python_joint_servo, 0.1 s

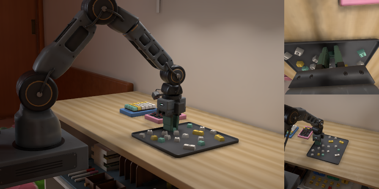R joints 12 32 103 0 44 -110, 508 -95 20, 0 0 -100, 99 15 0, 17. Torso joints 375. Base. Camera -307 -1103 407, 55 81 -21, 83 -56 2
arm.servo_j([0.208, 0.563, 1.806, 0.001, 0.773, -1.926])
arm.gripper.move(0.017)
torso.move(0.375)
base.move(0.000, 0.000, 0.000)

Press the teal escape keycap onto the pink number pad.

arm.servo_j([0.208, 0.548, 1.805, 0.001, 0.789, -1.926])
arm.gripper.move(0.014)
